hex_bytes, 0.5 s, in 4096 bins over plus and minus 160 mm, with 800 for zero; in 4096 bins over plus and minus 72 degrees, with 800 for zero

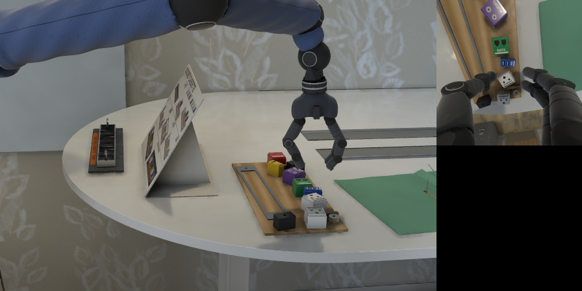R 252 554 1513, 8 100 0, 100 -8 -3, 52, tips 0 -38 177, 15 36 178, -15 36 178. Base. Camera 1728, 1 32 95, 100 -2 0

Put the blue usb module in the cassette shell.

8897E09008028027F2A8F800800800800800800800800800800800800
